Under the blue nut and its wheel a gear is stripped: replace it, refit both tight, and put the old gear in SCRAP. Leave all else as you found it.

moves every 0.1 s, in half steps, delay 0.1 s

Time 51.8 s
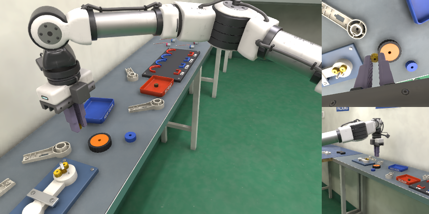C534 R448588359500600501548500588012e534538382

R501508397500506500500e474500469
R500526419500506500500e478508476
R499538456
R500536483
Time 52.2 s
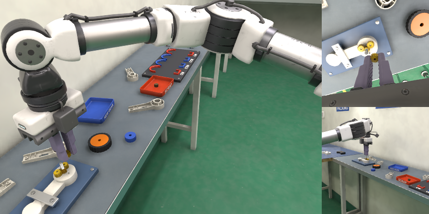C534 R448590338500600500552500585012e529538376

R500522500
hold
hold
R500500500
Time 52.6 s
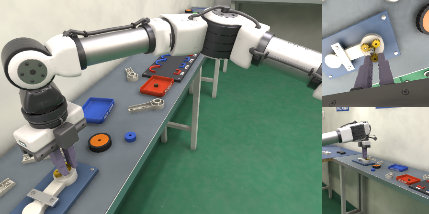C534 R448594335500600500553500585012e528540376

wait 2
R498502501
R498508501
R498514501
R500516500
R500516500
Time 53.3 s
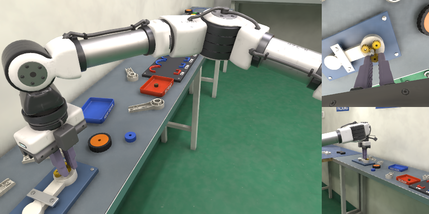C534 R448596336500600500553500585012e528541376

R500514500
hold
hold
R500504500500500500510
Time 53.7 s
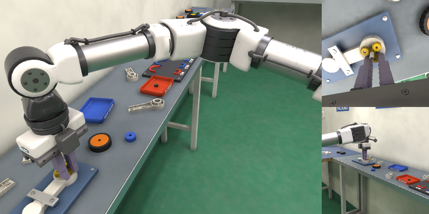C534 R448598335500600500553500585012e528542376

R500504500500500500509
hold
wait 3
R500496500
R500490500
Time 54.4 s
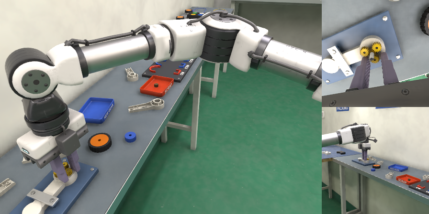C534 R448599335500600500553500585021e528543376

R500482500
R500476500
R500470500500498500500
R501464502500496500500e503478497
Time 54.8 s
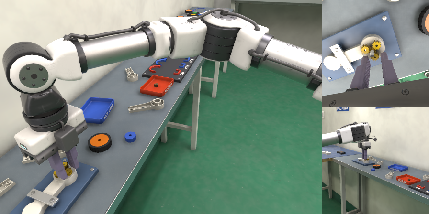C534 R448595335500600500553500585021e528541376

R504464511500484500540e507478502
R508470527500464500540e513488512
R511484543500446500540e519498523
R513496548500432500540e523504528
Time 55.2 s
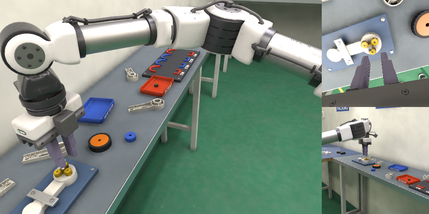C534 R449589338500600500542500591026e530538376

R515504552500422500532e524510530
R515508552502414499500e523512528
R515510552502408499500e523514528
R516512550500404500500e520516527
